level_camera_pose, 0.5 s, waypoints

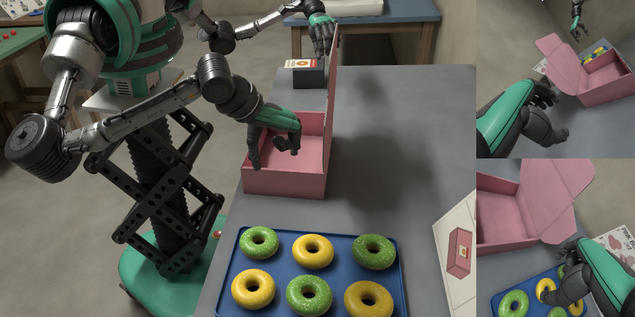R 27 436 633, 1 100 -1, 88 0 47, 44, tips 15 6 124, 15 88 126, 6 44 75, -10 40 66, -22 38 60. L 209 459 1205, 5 86 -50, -8 50 86, 50, tips 15 -14 124, 21 -79 125, 4 -79 126, -13 -80 122, -28 -82 109. Base. Camera 1442, -6 56 82, 99 10 0
R507609408501600499588500547044t500500500i500500500m500500500r500500500l500500500 L552615551505586450492550586050t500500500i500500500m500500500r500500500l500500500 B500500500

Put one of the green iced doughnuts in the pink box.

R504633395499600499598501520028t500508500i500491500m500500499r500500499l500501499 Li500499501r500499500l500501500
